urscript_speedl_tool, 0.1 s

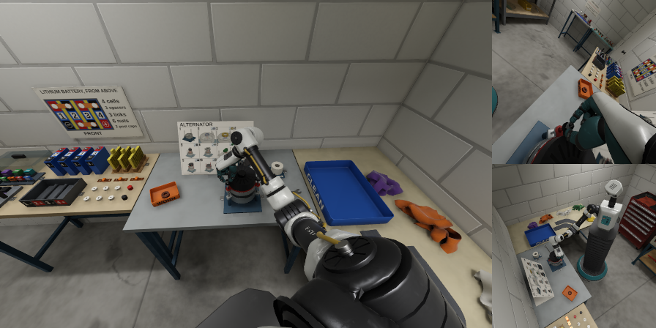R -81 548 518, 1 100 1, -99 1 -11, 3, tips 15 33 124, 16 61 126, 6 43 72, -10 41 64, -21 39 59. Base. Head -37 41. Camera 733, 0 66 75, 100 0 0

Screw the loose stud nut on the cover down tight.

speedl(in_tool([0.000, 0.003, -0.002, -0.03, 0.03, 0.15]), a=5)
rq_move(255)
set_thumb([0.000, 0.000, 0.000])
set_index([-0.002, -0.012, -0.003])
set_middle([0.000, 0.000, 0.000])
set_ring([0.000, 0.000, 0.000])
set_little([0.000, 0.000, 0.000])
set_base([0.000, 0.000, 0.00])
set_head([0.00, 0.00])
